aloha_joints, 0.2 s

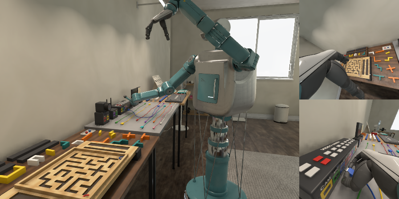R joints 34 31 -10 49 -23 -75 140, 492 -642 28, 43 -43 -79, -62 -78 9, 6, tips 20 32 107, 18 61 109, 6 45 62. L joints 117 11 -55 62 60 -109 42, 559 99 574, 0 0 -100, -100 0 0, 96, tips 15 12 123, 21 -106 124, 4 -106 125. Torso joints 353. Base. Camera 1046 1026 436, -42 -89 -18, -90 43 0
[2.034, 0.187, -0.964, 1.084, 1.049, -1.902, 0.725, 1.00, 0.015, 0.012, 0.123, 0.021, -0.106, 0.124, 0.004, -0.106, 0.125, 0.601, 0.547, -0.180, 0.859, -0.407, -1.305, 2.445, 0.06, 0.020, 0.032, 0.107, 0.018, 0.061, 0.109, 0.006, 0.045, 0.062, 0.353, 0.000, 0.000, 0.000]

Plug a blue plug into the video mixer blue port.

[2.033, 0.187, -0.964, 1.085, 1.049, -1.902, 0.726, 1.00, 0.015, 0.012, 0.123, 0.021, -0.106, 0.124, 0.004, -0.106, 0.125, 0.507, 0.561, -0.153, 1.025, -0.389, -1.391, 2.428, 0.00, 0.021, 0.058, 0.088, 0.025, 0.034, 0.089, 0.006, 0.045, 0.062, 0.353, 0.000, 0.000, 0.000]
